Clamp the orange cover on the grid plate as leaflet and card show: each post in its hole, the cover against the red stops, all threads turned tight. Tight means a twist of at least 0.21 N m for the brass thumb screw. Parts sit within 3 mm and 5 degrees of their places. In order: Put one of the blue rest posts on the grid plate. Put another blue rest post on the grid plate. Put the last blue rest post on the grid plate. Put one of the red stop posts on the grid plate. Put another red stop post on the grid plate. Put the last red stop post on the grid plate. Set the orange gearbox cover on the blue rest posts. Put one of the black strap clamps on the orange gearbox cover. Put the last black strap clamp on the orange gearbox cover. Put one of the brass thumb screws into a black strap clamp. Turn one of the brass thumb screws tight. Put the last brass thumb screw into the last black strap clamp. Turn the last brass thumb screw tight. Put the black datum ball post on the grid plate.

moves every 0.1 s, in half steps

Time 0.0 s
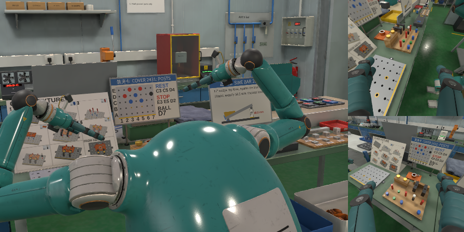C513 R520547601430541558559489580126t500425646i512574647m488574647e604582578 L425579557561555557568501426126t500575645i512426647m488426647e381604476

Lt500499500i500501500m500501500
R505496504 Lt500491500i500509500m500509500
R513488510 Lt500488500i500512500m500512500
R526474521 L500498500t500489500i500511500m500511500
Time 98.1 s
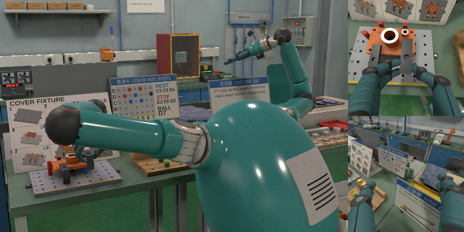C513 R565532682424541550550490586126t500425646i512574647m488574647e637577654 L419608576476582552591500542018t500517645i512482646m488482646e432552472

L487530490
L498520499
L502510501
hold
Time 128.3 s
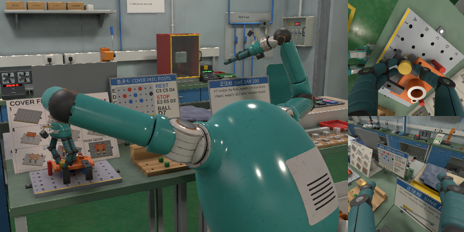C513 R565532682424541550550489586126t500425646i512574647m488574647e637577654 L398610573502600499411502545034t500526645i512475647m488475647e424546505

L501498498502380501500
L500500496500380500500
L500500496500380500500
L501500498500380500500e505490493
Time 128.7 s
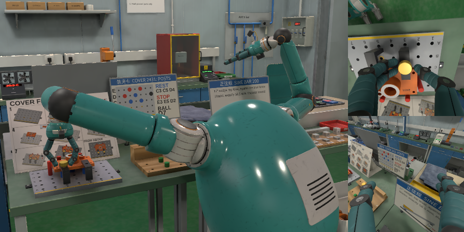C513 R565532682424541550550490586126t500425646i512574647m488574647e637577654 L398610573502600501409502458034t500526645i512475647m488475647e425545504

L503500499502382501500
L505500498500382500500
L503500497500380500500e506488496
L503500499500388500500t500497501i500505500m500505500
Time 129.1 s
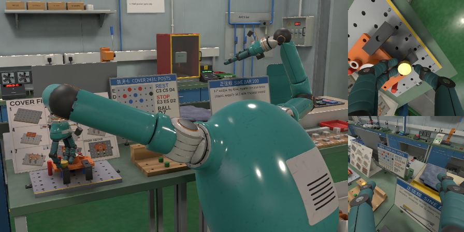C513 R565532682424542550550490586126t500425646i512574647m488574647e637577654 L398610572500600502475502403033t500526645i512475647m488475647e426543502

L502500501500430500500t500496501i500506500
Li500506500m500506500
L500500500500496500500t500499499i500501499m500502499
Lt500495498i500503498m500505498
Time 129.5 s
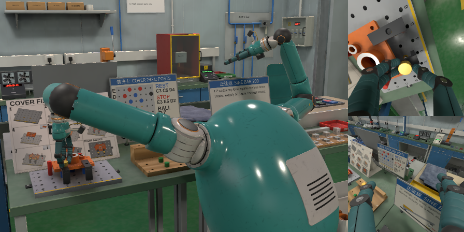C513 R565532682424541550550490586126t500425646i512574647m488574647e637577654 L399610573500600502496502400023t500520645i512481646m488479647e426542502

Lt500493497i500505498m500506498
Lt500495498i500504499m500505498
Lt500494498i500505499m500507498
Lt500493498m500508498
L500500500500508500500t500491497i500507498m500509497
L498500499500550500500t500490496i500508497m500510496
L498500499500594500500t500489496i500509497m500511496
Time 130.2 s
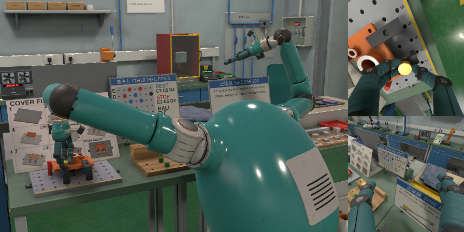C513 R565532682424541550550490586126t500425646i512574647m488574647e637577654 L399610573500600502480502402021t500520644i512482646m488480646e426543502

L496500500500616500500m500511497e497506503
L495500502500620500500t500487495i500510497m500512496
L497500503500620500500t500485494i500512496m500514495
L497500503500620500500t500483494i500513496m500515495
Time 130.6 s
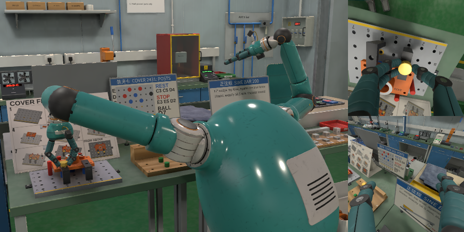C513 R565532682424541550550490586126t500425646i512574647m488574647e637577654 L398610572502600501412502453021t500519644i512482646m488480646e425545503

L498500506500620500500i500512496e498502510
L500498506500620500500t500484494
L500500506500620500500t500485494i500511496m500514495
L502500507500620500500t500487495i500510497m500513496
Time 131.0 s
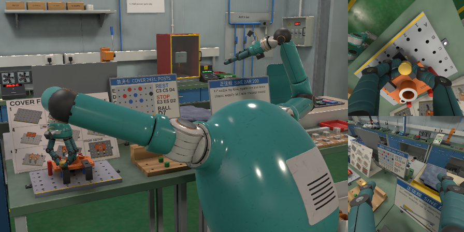C513 R565532682424541550550489586126t500425646i512574647m488574647e637577654 L398610573502600499408502539020t500519645i512482646m488480646e424546505

L502500507500620500500t500488495m500512496e500502506
L504500506500620500500t500488496i500509497
L504500506500620500500t500489496m500511497
L507500505500620500500
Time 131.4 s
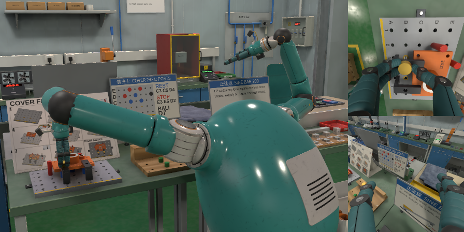C513 R565532682424542550550490586126t500425646i512574647m488574647e637577654 L398610574500600497474503596021t500519645i512482646m488480646e424548505

L507500505500620500500t500490496i500509497
L507500503500620500500e500502496
L507500503500620500500e501500492
L506500500500620500500e499504491
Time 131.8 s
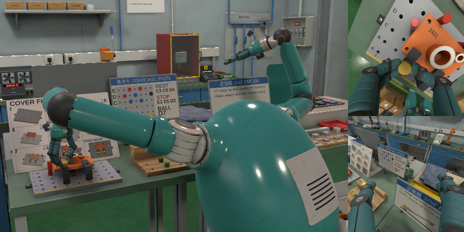C513 R565532682424541550550490586126t500425646i512574647m488574647e637577654 L398610574498600498559503581021t500519644i512482646m488480647e423549504

L506500500500620500500t500491497i500509497
L507500498498620499500
L505500498498620499500e501500492
L503500497501620498500
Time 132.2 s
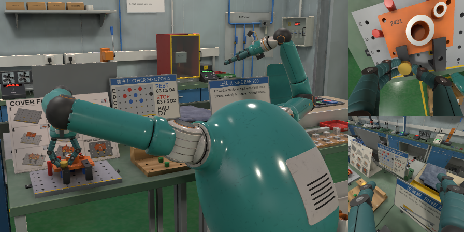C513 R564532682424542550550490586126t500425646i512574647m488574647e637577654 L399610574496600500600504504021t500519644i512482646m488480647e423550503

L503500497501620498500
L503500497498612499500t500493498i500506498m500508498
L503500499498570499500t500498499i500502499m500503499
L503500499500526500500t500501500i500499500m500499500
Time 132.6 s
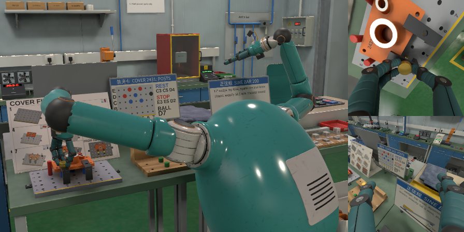C513 R565532682424542550550490586126t500425646i512574647m488574647e637577654 L399610573498600501576503436022t500519645i512481646m488479647e423552501

Lt500502500i500498500m500498500
Lt500503500i500497500m500497500
Lt500504500i500497500m500497500
hold
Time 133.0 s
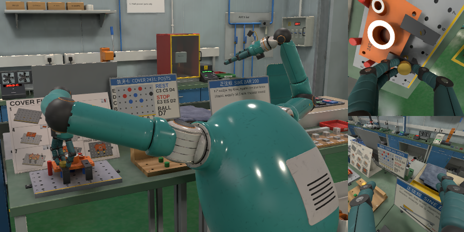C513 R565532682424541550550490586126t500425646i512574647m488574647e637577654 L399610573498600502575503434028t500523645i512478646m488476647e423552501

Lt500501500
L500500500500492500500t500501500i500498500
L499500502500450500500e502490505
L499500504500406500500t500502500
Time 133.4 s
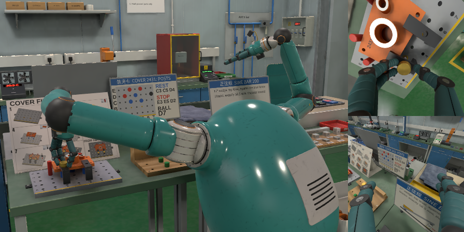C513 R565532682424541550550490586126t500425646i512574647m488574647e637577654 L399610573497600501584503446032t500524645i512476646m488475647e423551501

L499500504500384500500
L499500502500380500500
L499500502500380500500
L499500502502380501500e502488511
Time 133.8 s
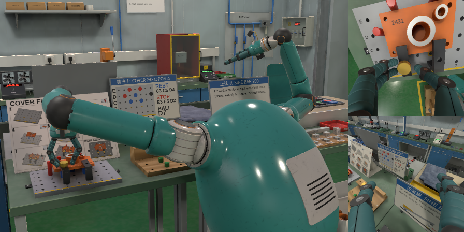C513 R565532682424541550550490586126t500425646i512574647m488574647e637577654 L399610574497600499595503531034t500526645i512476646m488475647e423550503

L497500503502380501500
L497498503500382500500
L497500501500382500500
L496500500500380500500
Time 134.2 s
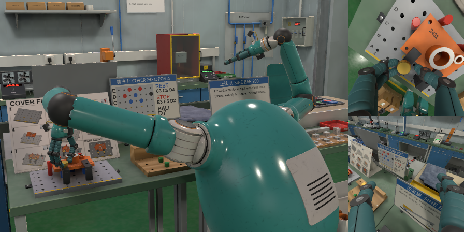C513 R565532682424542550550490586126t500425646i512574647m488574647e637577654 L399610574499600498535503594034t500526645i512476646m488475647e423549505

L496500499500380500500e503492503
L498502499500380500500
L498500499502380501500
L497500497500380500500e503492497
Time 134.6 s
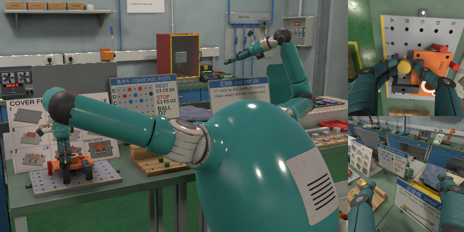C513 R565532682424541550550490586126t500425646i512574647m488574647e637577654 L398610574501600498448502586034t500526645i512476646m488475647e424548505

L497500497500382500500
L499500497500382500500
L501500496500380500500
L501500496500380500500e505488493
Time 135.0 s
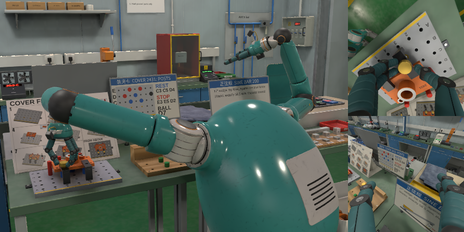C513 R565532682424541550550490586126t500425646i512574647m488574647e637577654 L398610573502600500401502513034t500526645i512476646m488475647e424547504

L501500496500380500500
L501498496500380500500
L501500496500380500500
L503500499500382500500e507486494
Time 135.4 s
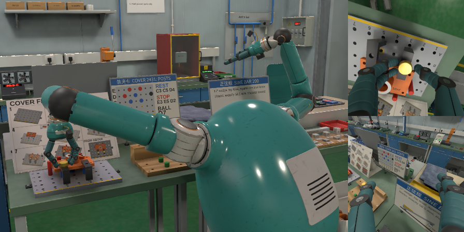C513 R565532682424541550550490586126t500425646i512574647m488574647e637577654 L398610573501600501428502430034t500526645i512476646m488475647e425545503

L503500499500382500500
L504500500500388500500t500497500i500504500m500505499
L503502499500430500500t500490500i500509500m500506499
L500500500502476501500t500491501i500504501m500506500
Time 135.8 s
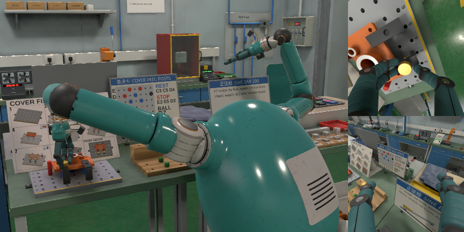C513 R565532682424541550550490586126t500425646i512574647m488574647e637577654 L399610572500600502494502400027t500523645i512479646m488478647e426543502

Lt500497501i500505500m500500501
L500500500500500500500t500497499i500504499m500504499
Lt500485493i500513495m500514495
Lt500475487i500520491m500522491
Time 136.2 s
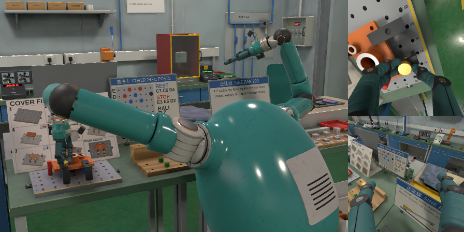C513 R565532682424541550550490586126t500425646i512574647m488574647e637577654 L399610572500600503496503400022t500519645i512482647m488479647e426543502

Lt500473486i500522491m500523491
L500498500500508500500t500473486i500522491m500524491
L497498501500548500500
L496498500500590500500
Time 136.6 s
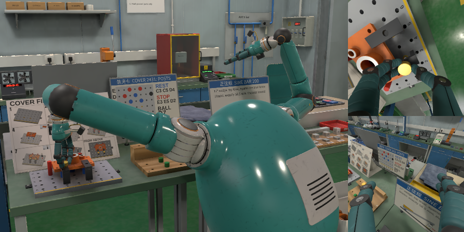C513 R565532682424541550550490586126t500425646i512574647m488574647e637577654 L399610572500600502481502402019t500518645i512483646m488480646e426543502

L496498500500610500500e498504506
L497498503500616500500
L496498505500616500500
L496498505500616500500
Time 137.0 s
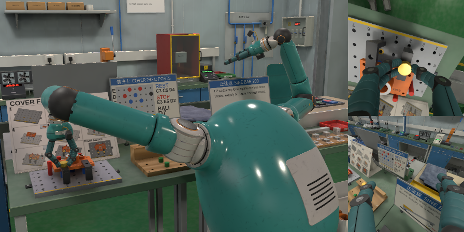C513 R565532682424541550550490586126t500425646i512574647m488574647e637577654 L398610572502600501414503449019t500518645i512483646m488480646e425545503

L498498506499616502500
L500498506499616502500e498502510
L500498506500616500500
L502498507500616500500
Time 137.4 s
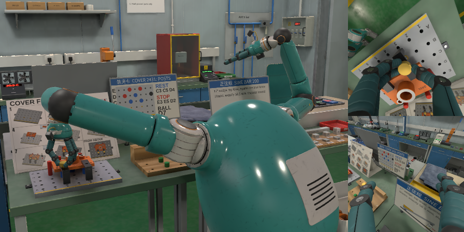C513 R565532682424541550550489586126t500425646i512574647m488574647e637577654 L397610573502600499406502533019t500518645i512483646m488480646e424546505

L503498508500616500500
L503498508500616500500e500500506
L506498507500616500500
L507498505500616500500
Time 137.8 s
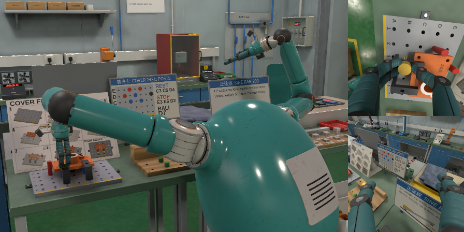C513 R565532682424541550550489586126t500425646i512574647m488574647e637577654 L398611574500600497464503593019t500518645i512483646m488480646e424548506

L507498505500616500500
L507498503500616500500e500502496
L507498503500616500500e500502496
L508498501500616500500e500500494
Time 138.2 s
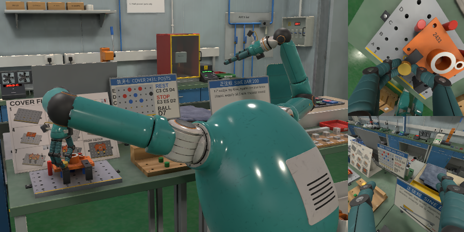C513 R564532682424542550550490586126t500425646i512574647m488574647e637577654 L398611574498600497547503588019t500518644i512483646m488480646e423549505

L507498498500616500500
L507498498501616498500
L505498498501616498500
L505498498500616500500
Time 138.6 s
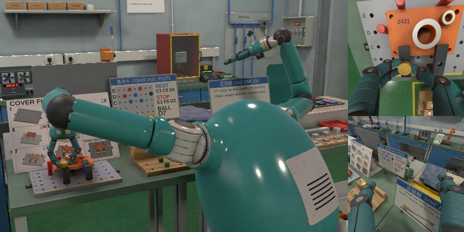C513 R565532682424542550550490586126t500425646i512574647m488574647e637577654 L399611574497600500598503521019t500518644i512483646m488480646e423550503

L503498497500616500500e501500492
L501498496498610499500
L501498496500570500500
L502498501500528500500
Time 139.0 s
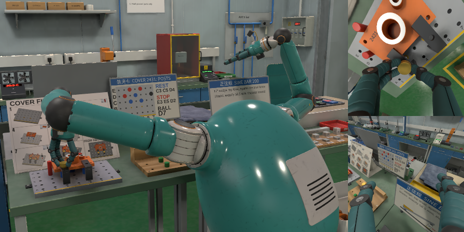C513 R565532682424542550550490586126t500425646i512574647m488574647e637577654 L399611573497600501588503452019t500518644i512481647m488481646e423551501

hold
Li500525490m500521491
Lt500480491i500519493m500516494
Lt500493497i500507498m500506498
Lt500501500i500499500m500499500
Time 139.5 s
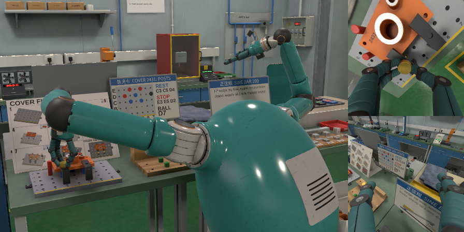C513 R564532682424541550550489586126t500425646i512574647m488574647e637577654 L399610573497600501587503450021t500519645i512480647m488481647e423551501

Lt500502500i500498500m500498500
L503500503t500503500i500497500m500497500
Lt500503500i500496500m500497500
Lt500505501i500496500m500496500
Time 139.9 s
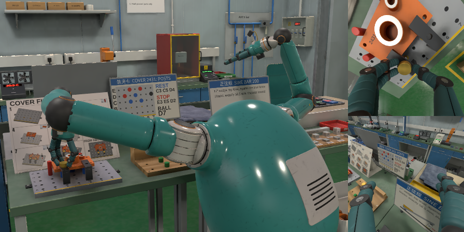C513 R565532682424541550550490586126t500425646i512574647m488574647e637577654 L399610573497600501586503449029t500522645i512476647m488477647e423551501

Lm500496500
hold
Lt500502500m500499500
L500498500
L500484500m500501500
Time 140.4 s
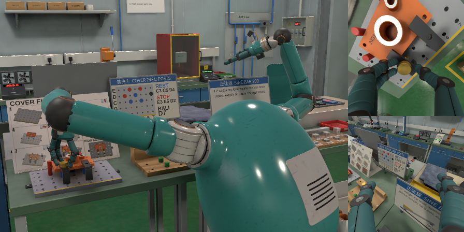C513 R565532682424541550550490586126t500425646i512574647m488574647e637577654 L399610573497600501586503449035t500526645i512474647m488474647e423551501

L502470501500498500500
L508470507500492500500
L516476515500482500500t500504500i500496500m500496500
L528486526501464498500
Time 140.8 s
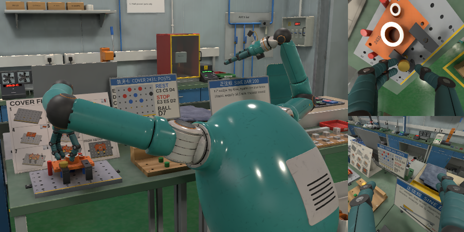C513 R565532682424541550550490586126t500425646i512574647m488574647e637577654 L401604575497600501589503455036t500527645i512474647m488474647e424549502

L542496536501446498500
L555502547501430498500e502486539
L564500555501420498500e505482543
L569500559501414498500e506484552
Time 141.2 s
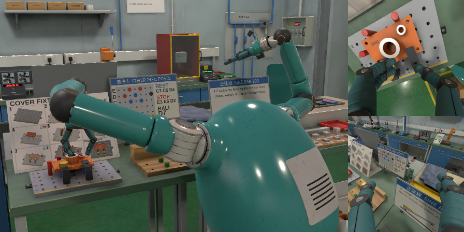C513 R565532682424541550550489586126t500425646i512574647m488574647e637577654 L412604584498600501600502503043t500530645i512471647m488470647e424546510

L568502561501412498500e509484555
L568500561503412499500
L568498561503412499500
L569500559501412498500
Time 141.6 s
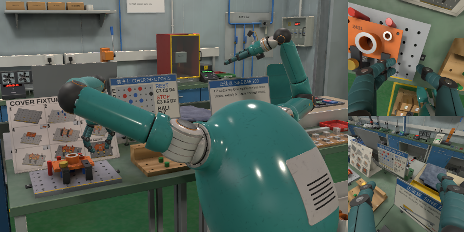C513 R565532682424542550550490586126t500425646i512574647m488574647e637577654 L428604598499600501577501564043t500530645i512471647m488470647e426543523

L569500559501412498500
L568500561501412498500e528480567
L568500561501410498500e532478566
L569500559500410500500e537480566
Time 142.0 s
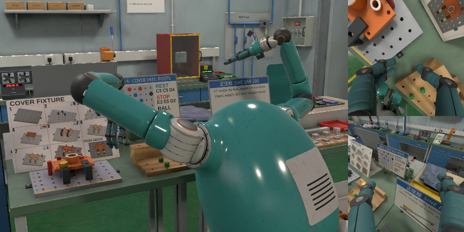C513 R565532682424541550550489586126t500425646i512574647m488574647e637577654 L443604611500600500521500598043t500530645i512471647m488470647e432539537

L568500561500412500500e540484567
L568502561501412498500e543488566
L568500561503412499500e548486564
L569502559500412500500
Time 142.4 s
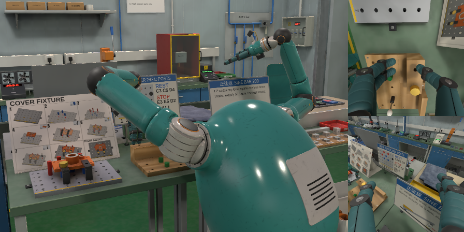C513 R565532682424542550550490586126t500425646i512574647m488574647e637577654 L458604624500600500456500590043t500530645i512471647m488470647e442536552

L567498559500416500500
L558500550500426500500
L548500542502438501500
L534500528502456501500
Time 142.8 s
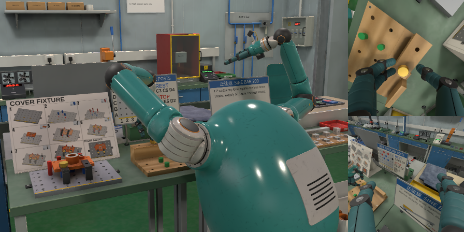C513 R565532682424542550550490586126t500425646i512574647m488574647e637577654 L471604635500600500415500553043t500530645i512471647m488470647e454535564

L521500519500472500500
L509500510501486498500
L505500504501494498500
hold
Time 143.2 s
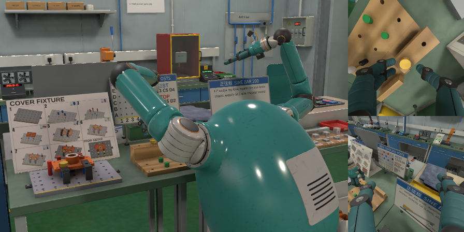C513 R565532682424542550550490586126t500425646i512574647m488574647e637577654 L474604638501600500409501541043t500530645i512471647m488470647e456535566

hold
hold
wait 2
L500512500t500498499i500502499m500502499
L500522500t500493499i500506499m500506499
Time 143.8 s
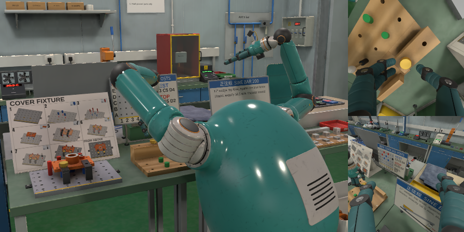C513 R565532682424541550550490586126t500425646i512574647m488574647e637577654 L474605638501600500409501541042t500530645i512471647m488471647e456535566

L500526500t500498500i500502500m500502500
L500522500t500493499i500506499m500506499
L500514500t500501500i500499500m500499500
L500506500i500499500m500499500
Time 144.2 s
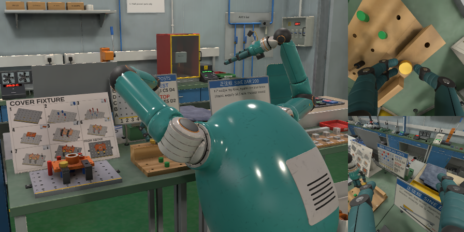C513 R565532682424541550550490586126t500425646i512574647m488574647e637577654 L474609638501600500409501541032t500524644i512476646m488475646e456537567

Lt500503501
Lt500497501i500504501m500503501
Li500504500m500504500
Lt500495500i500505500m500505500
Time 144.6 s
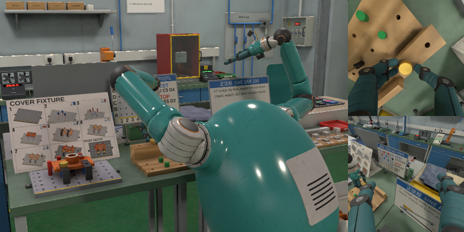C513 R565532682424541550550490586126t500425646i512574647m488574647e637577654 L474610638501600500409501541031t500524645i512477647m488476647e456537567

Lt500495500i500505500m500505500
Lt500498500i500502500m500502500
Lt500494498i500505499m500504499
Lt500488495i500508497m500508497
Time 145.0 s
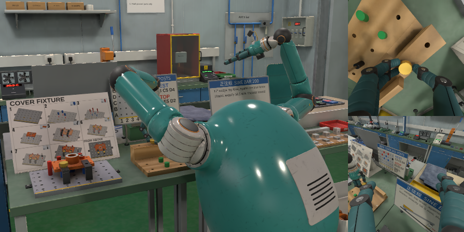C513 R565532682424541550550490586126t500425646i512574647m488574647e637577654 L474610638501600500409501541024t500521646i512480647m488479647e456537567

Lt500486494i500510496m500510496
L500498500t500488496
L500488500t500487496i500510497m500512497
L500474500t500489497i500508498m500510498
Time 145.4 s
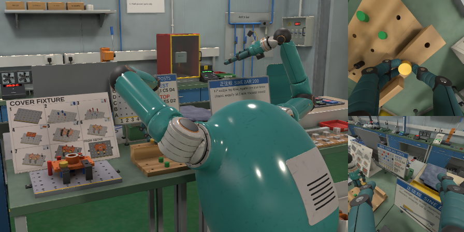C513 R565532682424542550550490586126t500425646i512574647m488574647e637577654 L474609638501600500409501541021t500519645i512482646m488480646e456537567

L500458500t500491497i500507498m500508498
L500444500
L499438502
L500440500
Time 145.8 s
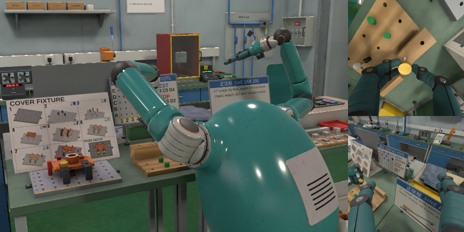C513 R565532682424541550550490586126t500425646i512574647m488574647e637577654 L474598638501600500409501541022t500519645i512481646m488480647e457533565

L500452500e515478495
L500466500
L500484500
hold
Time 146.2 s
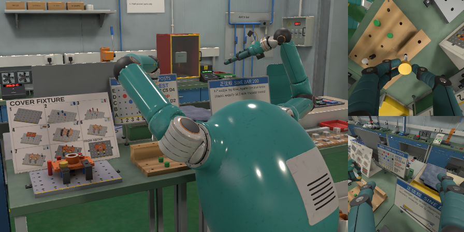C513 R565532682424541550550490586126t500425646i512574647m488574647e637577654 L474590638501600500409501541022t500519645i512481646m488480647e459530565

hold
L492500493500494500500
L482500480499484502500
L464500465499468502500
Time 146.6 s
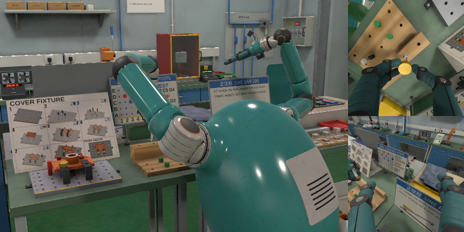C513 R565532682424541550550490586126t500425646i512574647m488574647e637577654 L472590636500600500407500536022t500519645i512481646m488480647e458529563

L449502450500456500500
L435500436500444500500
L428500427500438500500
L426500426500434500500
